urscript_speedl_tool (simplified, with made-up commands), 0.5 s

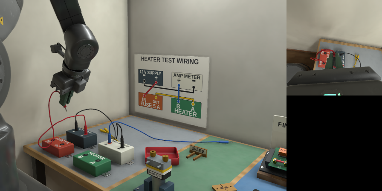R -249 185 831, -38 80 47, 52 -23 82, 7. Base. Camera 347, 0 20 98, 100 0 0

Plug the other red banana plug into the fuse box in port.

speedl(in_tool([-0.029, -0.080, 0.120, -0.03, 0.16, 0.64]), a=5)
rq_move(254)
set_base([0.000, 0.000, 0.000])
